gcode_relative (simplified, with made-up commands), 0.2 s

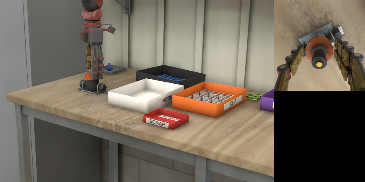R 729 -162 77, -1 0 -100, -60 -80 0, 67. Camera -793 -1046 505, 87 40 -28, 42 -91 1

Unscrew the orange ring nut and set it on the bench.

G91 G1 X-1.1 Y1.1 Z0.1
